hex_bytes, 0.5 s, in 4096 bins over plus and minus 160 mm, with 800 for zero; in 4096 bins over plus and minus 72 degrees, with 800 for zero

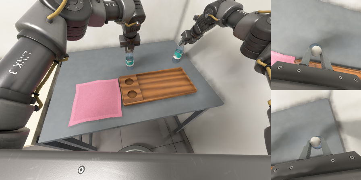R 330 398 683, -11 84 53, 98 0 21, 31. L -40 397 596, -9 92 39, 98 0 20, 29. Base. Camera 571, 0 81 58, 100 0 0

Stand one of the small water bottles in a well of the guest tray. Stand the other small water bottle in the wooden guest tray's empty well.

67D4B04D69157E6654C814ED6604BE7487CE9BCC81800800800
